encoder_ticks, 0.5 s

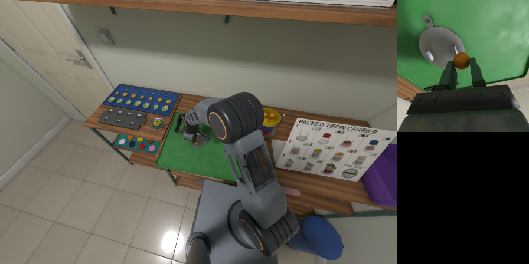R joints -44 39 103 0 37 142, 392 322 82, 1 1 -100, -99 13 -1, 30. Torso joints 547. Base. Head 14 55. Camera 10 185 744, 55 14 -82, 25 -97 0
1546,2489,3222,2050,2472,3660,30,547,0,0,2048,2213,2679

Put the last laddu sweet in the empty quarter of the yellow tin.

1754,2418,3268,2048,2502,3488,26,547,0,0,2048,2212,2679
